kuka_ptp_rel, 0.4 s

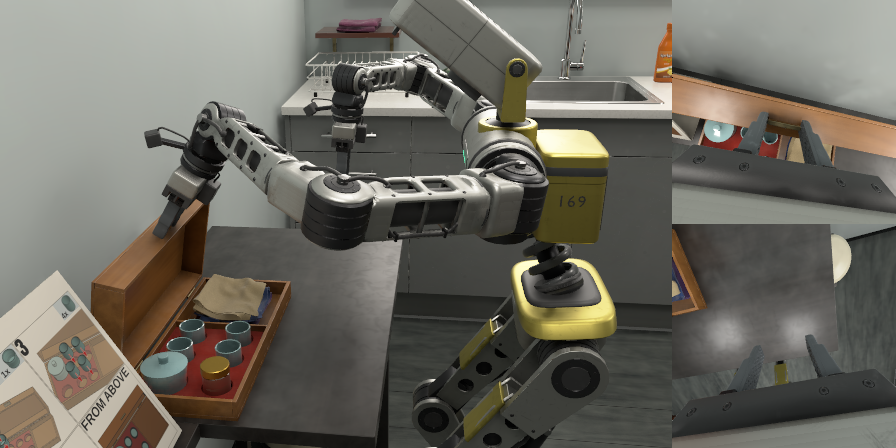R joints 111 59 -94 123 -77 94 -115, 366 -215 980, 9 0 -100, 0 -100 0, 59. L joints 98 37 -82 83 71 -80 46, 616 195 1019, 55 0 -84, 0 -100 0, 44. Torso joints 336. Base. Camera 178 1212 1452, 13 -91 -38, -99 -13 -3

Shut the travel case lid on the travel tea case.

L: PTP_REL {A1 -1.01, A2 4.78, A3 0.22, A4 10.16, A5 -2.89, A6 0.37, A7 5.46}
L: GRIP(38.9)
